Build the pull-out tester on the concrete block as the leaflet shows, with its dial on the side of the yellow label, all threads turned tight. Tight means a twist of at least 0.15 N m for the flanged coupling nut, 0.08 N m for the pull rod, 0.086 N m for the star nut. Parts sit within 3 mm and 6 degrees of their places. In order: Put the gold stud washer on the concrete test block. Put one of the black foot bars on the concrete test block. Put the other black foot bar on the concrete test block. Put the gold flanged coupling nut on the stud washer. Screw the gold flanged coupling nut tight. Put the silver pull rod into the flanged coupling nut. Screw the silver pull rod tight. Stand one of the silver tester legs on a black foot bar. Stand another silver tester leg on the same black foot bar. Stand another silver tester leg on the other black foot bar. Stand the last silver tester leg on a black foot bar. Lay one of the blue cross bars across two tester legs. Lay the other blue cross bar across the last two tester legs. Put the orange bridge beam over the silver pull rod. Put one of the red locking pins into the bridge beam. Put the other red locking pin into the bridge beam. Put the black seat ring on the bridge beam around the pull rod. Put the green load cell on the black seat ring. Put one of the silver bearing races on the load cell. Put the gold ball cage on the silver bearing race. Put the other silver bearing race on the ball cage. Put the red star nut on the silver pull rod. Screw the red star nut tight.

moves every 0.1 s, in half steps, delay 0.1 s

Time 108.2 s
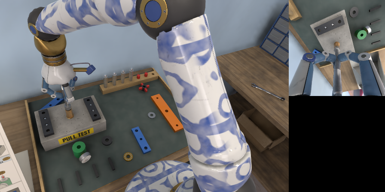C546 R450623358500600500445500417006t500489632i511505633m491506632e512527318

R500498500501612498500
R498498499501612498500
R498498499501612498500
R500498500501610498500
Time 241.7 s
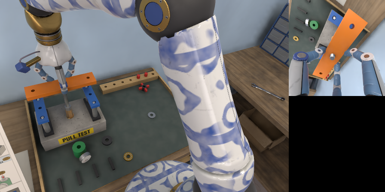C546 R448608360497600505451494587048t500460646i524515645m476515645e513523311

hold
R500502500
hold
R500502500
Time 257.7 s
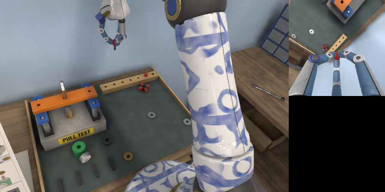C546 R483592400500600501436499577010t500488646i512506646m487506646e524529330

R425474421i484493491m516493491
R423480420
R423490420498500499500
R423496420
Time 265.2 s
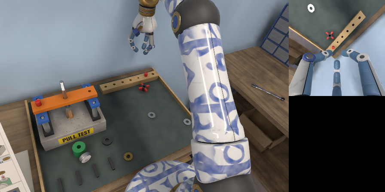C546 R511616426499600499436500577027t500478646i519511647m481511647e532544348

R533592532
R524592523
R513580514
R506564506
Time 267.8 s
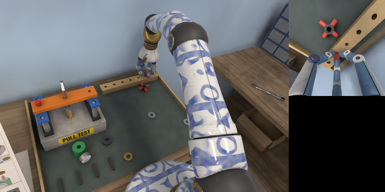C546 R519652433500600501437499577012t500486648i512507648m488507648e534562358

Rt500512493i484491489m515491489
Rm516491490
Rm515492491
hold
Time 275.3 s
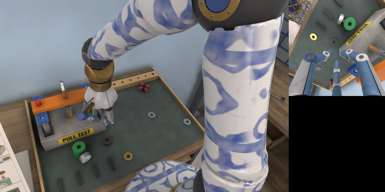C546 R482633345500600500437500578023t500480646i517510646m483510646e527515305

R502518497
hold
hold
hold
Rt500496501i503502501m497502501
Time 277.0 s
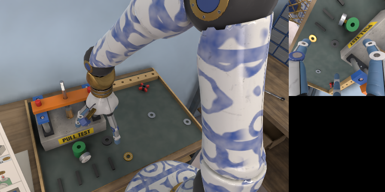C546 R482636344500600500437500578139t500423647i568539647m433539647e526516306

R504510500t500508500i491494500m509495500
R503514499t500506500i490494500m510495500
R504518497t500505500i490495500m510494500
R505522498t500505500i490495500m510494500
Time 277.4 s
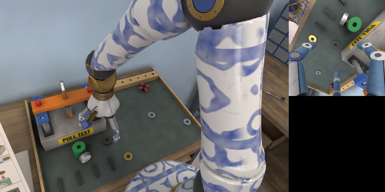C546 R483639344500600500437500578108t500435647i553530647m447531647e525517308

R505526498t500507500i490495500m510494500
R504528497t500508500i490494500m510494500
R503528499t500508500i490494499m510494498
R503526499t500508500i490494495m510494494
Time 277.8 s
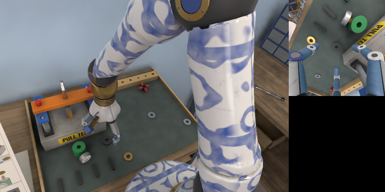C546 R484645344500600500437500577084t500444647i541524647m459523646e522519310

R503526499t500508499i490494490m510494489
R501524498t500508499i490494487m510495488
R501522498t500511495i496498494m504498494
R502520501t500512491i497498495m503499496
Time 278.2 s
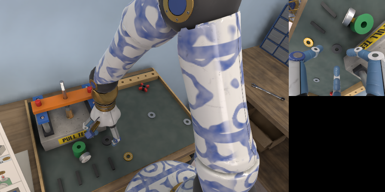C546 R484650344500600500437500578058t500455645i529517635m472517634e520521313

R502518501t500511489
R500516500t500508494i498499498m502499498
R500512500t500504501i495497497m505497497
R501510498t500499501i499500500m499500500
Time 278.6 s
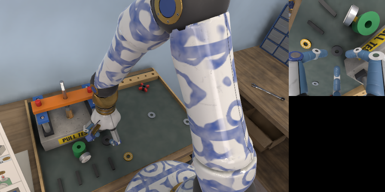C546 R484654344500600500437500578046t500467636i526515632m474515632e518522315

R501510498t500501497m499500501
R500508500t500502497i498499500m502499500
Rt500501498i502501501m499501501
Rt500501498
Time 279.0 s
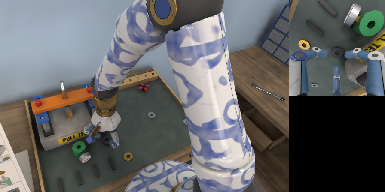C546 R484655344500600500437500578044t500468634i525515632m475515632e517523316

Rt500500498
Ri501500500
R500508500
R500522500
R500532500
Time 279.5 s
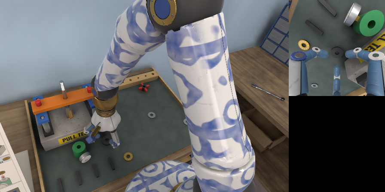C546 R485656344500600500437500578047t500468632i527516633m473516633e516524317

R500532500
R500526500
R500518500
R501512498
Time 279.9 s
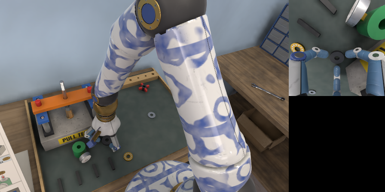C546 R484663344500600500437500578047t500468632i527516633m473516633e513528320

hold
hold
Rt500502500i498499500m502498500
Rt500504500i496498500m504497500
hold
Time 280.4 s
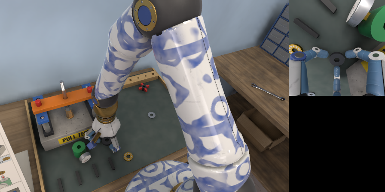C546 R484664344500600500437499578046t500469632i527516632m473516632e512528320

R500500500t500503500i496498500m504497500
Rt500505500i496498500m504498500
Rt500505500i496498500m504498500
Ri496498500m504498500
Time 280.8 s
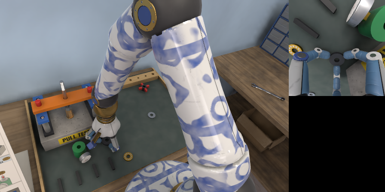C546 R484664344500600500437500578036t500474632i522513632m477513632e512528320

Rt500499500i500499500m501500500
R500502500t500501498i497498498m503498498
Rt500503497i494496496m506496496
Rt500505497i493496496m507496496
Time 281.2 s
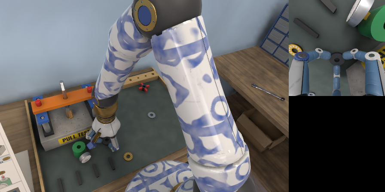C546 R484664344500600500437500578032t500475632i521512632m479512632e512528320

Rt500504498
hold
R500502500
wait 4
R500498500
R500490500
R500468500
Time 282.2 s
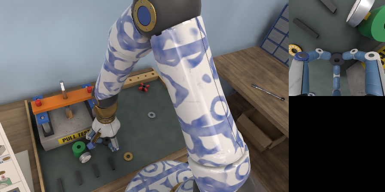C546 R484663344500600500437500578031t500476632i520512631m479511631e512528320

R497446501
R495422502
R491404504
R487396507
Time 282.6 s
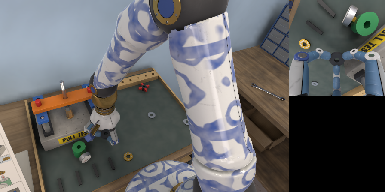C546 R483648344499600500437499578031t500476632i520512631m479511631e521520312

R484396507
R479398509
R474398510499498497500
R467398514
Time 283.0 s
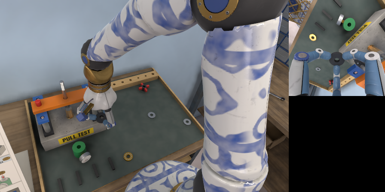C546 R480628345499600500437499577031t500476632i520512631m479511631e527515305

R462402515
R454406520
R443414523
R432428528
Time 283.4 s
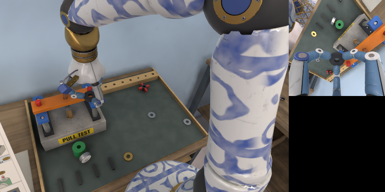C546 R472608349500600500436500577031t500476632i520512631m479511631e529513301

R421444531
R420474533
R425502531
R444522522
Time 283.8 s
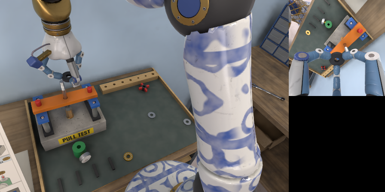C546 R456598355501600500436501577031t500476632i520512631m479511631e521518307

R465530513
R485520506
R495508502
hold
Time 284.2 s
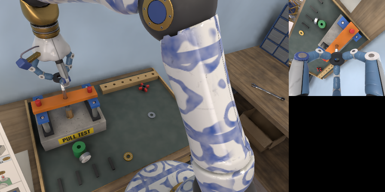C546 R449603357501600500436501577031t500476632i520512631m479511631e514523312

hold
hold
R502504501
R504508500
R504510500
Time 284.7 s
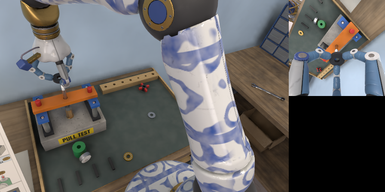C546 R450604357500600500436500577031t500476632i520512631m479511631e514523312

R502510501
R500510500
R500510500
R501510498
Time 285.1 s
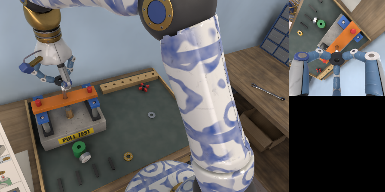C546 R450606357500600500436500577031t500476632i520512631m479511631e514523312

R500512500
R500512500
R502510501
R502510501
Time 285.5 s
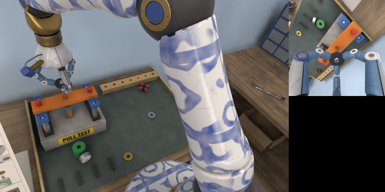C546 R450609357500600500436500577031t500476632i520512631m479511631e513523313

R500510500
R500510500
R501510498
R501512498
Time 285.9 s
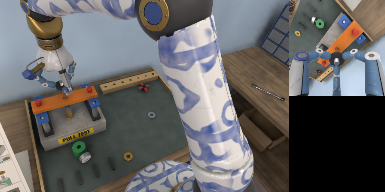C546 R450611357500600500436500577031t500476632i520512631m479511631e513524313

R500512500t500503499i495496497
R500510500
R500510500
R500510500
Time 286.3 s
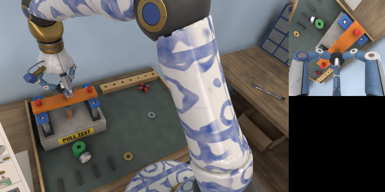C546 R450614357500600500436500577032t500475632i521511631m480511631e513524313

R500510500
R500510500
R500512500
R500512500
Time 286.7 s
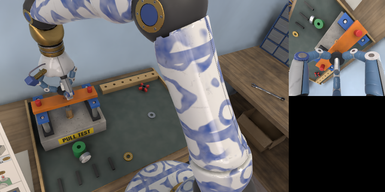C546 R450616357500600500436500577032t500475632i521511631m480511631e512525314

R500510500
R501510498
R501510498
R500510500
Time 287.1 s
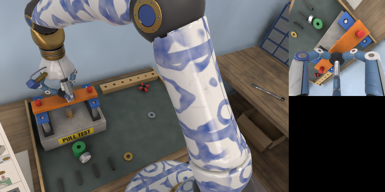C546 R450619357500600500436500577032t500475632i521511631m480511631e511525314

R500512500
R500512500t500504498i494497497m505497498
R500510500
R500510500
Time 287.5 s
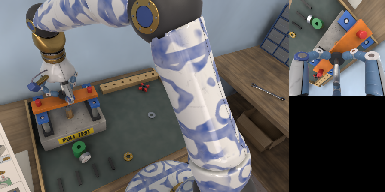C546 R450621357500600500436500577032t500475632i521511631m479511632e511526315

R502512501
R502512501
R500510500
R501510498
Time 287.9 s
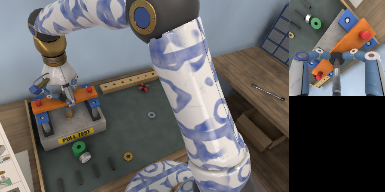C546 R450624357500600500436500577032t500475632i521511631m479511632e510527316

R501508498
R500498500
hold
hold
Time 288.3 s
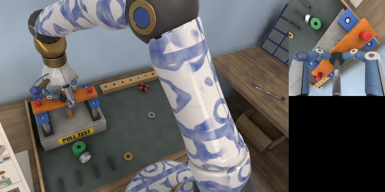C546 R450624357500600500436500577031t500476632i521511631m479511632e510527315

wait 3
Rt500502499i496498498m504498498
R500498500t500501500i499499500m501499500
Rt500499500i501500500m499500500
R500496500t500499500i501501500m499501500
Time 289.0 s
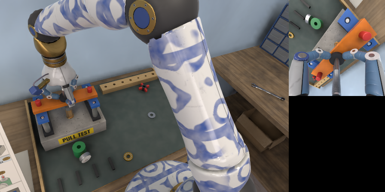C546 R450624357500600500436500577033t500475632i521512632m479511632e510527315

Rt500498500i502501500m498501500
R500496500t500497500m498501500
R500494500t500496500i504502500m496503500
R500488500t500496500
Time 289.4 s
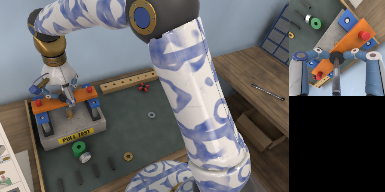C546 R450623357500600500436500577038t500472632i523513632m477513632e510527315

R500472500i503502500m497502500
R500454500
R503434499
R501418498
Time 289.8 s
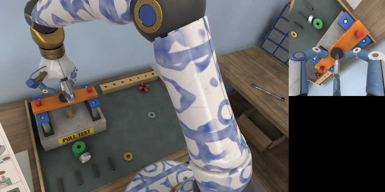C546 R450614357500600500436500577045t500469632i527515632m473515632e513524313

R503408495500502500500
R506414485500504500500
R515454465500508500500
R521500450498510499500
